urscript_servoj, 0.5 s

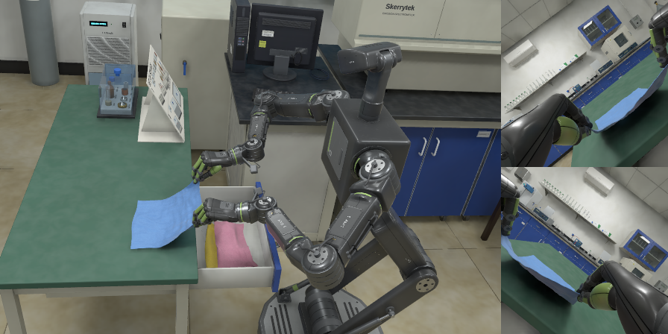R joints 62 47 -88 122 -11 -66 89, 528 -110 905, 59 10 -80, 79 13 60, 0, tips 14 43 125, 21 50 126, 7 48 126, -10 43 56, -22 42 51. L joints 61 48 -87 121 -13 -63 89, 533 111 903, 60 -12 -79, -77 15 -62, 0, tips 13 -43 124, 21 -50 126, 5 -47 125, -10 -43 56, -22 -42 51. Torso joints 383. Base. Camera 617 1334 1918, -15 -82 -55, -99 12 9
servoj([1.0825, 0.8187, -1.5331, 2.1358, -0.1918, -1.1514, 1.5491]) # right
rq_move(255) # right
set_thumb([0.014, 0.043, 0.125]) # right
set_index([0.021, 0.050, 0.126]) # right
set_middle([0.007, 0.048, 0.126]) # right
set_ring([-0.010, 0.043, 0.056]) # right
set_little([-0.022, 0.042, 0.051]) # right
servoj([1.0624, 0.8326, -1.5189, 2.1163, -0.2196, -1.0933, 1.5536]) # left
rq_move(255) # left
set_thumb([0.013, -0.043, 0.124]) # left
set_index([0.021, -0.050, 0.126]) # left
set_middle([0.005, -0.047, 0.125]) # left
set_ring([-0.010, -0.043, 0.056]) # left
set_little([-0.022, -0.042, 0.051]) # left
set_torso([0.383])
set_base([0.000, 0.000, 0.0000])

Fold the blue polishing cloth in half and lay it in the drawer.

servoj([1.2205, 0.8230, -1.4675, 2.1788, 0.1467, -1.2186, 1.4073]) # right
rq_move(254) # right
set_thumb([0.018, 0.070, 0.114]) # right
set_index([0.020, 0.036, 0.119]) # right
set_middle([0.004, 0.037, 0.119]) # right
set_ring([-0.010, 0.042, 0.056]) # right
servoj([1.2049, 0.8257, -1.4656, 2.1658, 0.1201, -1.1753, 1.4082]) # left
set_thumb([0.017, -0.067, 0.114]) # left
set_index([0.020, -0.035, 0.119]) # left
set_middle([0.005, -0.037, 0.119]) # left
set_little([-0.021, -0.042, 0.051]) # left
set_base([0.000, 0.000, -0.0001])
